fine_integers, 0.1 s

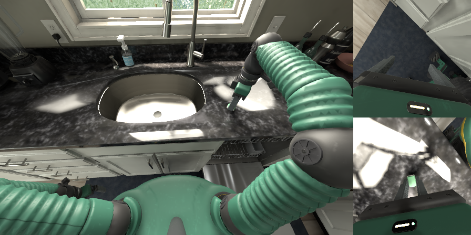R 462 -283 940, 1 0 -100, -84 54 -1, 24. L 148 475 550, 0 -1 -100, 48 -88 0, 110. Base. Camera 104 -2 1364, 58 -3 -82, -5 -100 0
46242,-28296,94008,-15114,27500,-82,2368,14845,47549,55047,30393,7731,-55,11000,0,0,0

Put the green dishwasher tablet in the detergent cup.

46245,-28309,96405,-15113,27504,-65,1873,14843,47550,55052,30392,7731,-50,11000,24,4,0
